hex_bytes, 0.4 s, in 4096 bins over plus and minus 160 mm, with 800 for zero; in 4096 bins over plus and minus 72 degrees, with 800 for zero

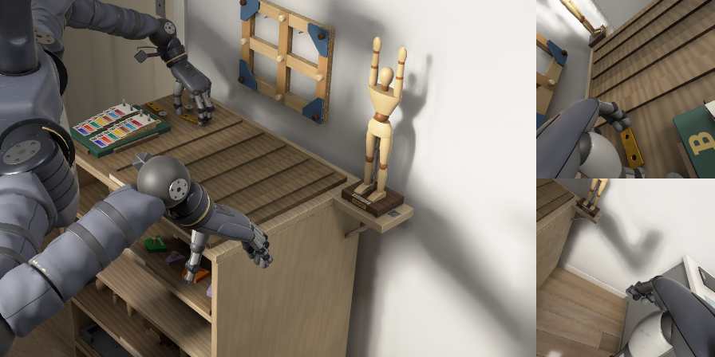R -40 852 1114, 0 100 0, 84 0 55, 96, tips 15 -12 123, 21 106 124, 4 106 125, -13 107 122, -28 104 102. L -159 1079 2038, 0 100 -1, -81 1 59, 60, tips 15 -9 125, 23 -84 125, 6 -85 125, -10 -40 66, -21 -39 60. Base. Camera 1109, 2 53 85, 100 -4 0

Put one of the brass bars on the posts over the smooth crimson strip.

8008008008008008000008008008008008008008008008008008008008008008008047FE8148008008006F77FD7D07FF8008418007FB8477FC800800800800800800800800800
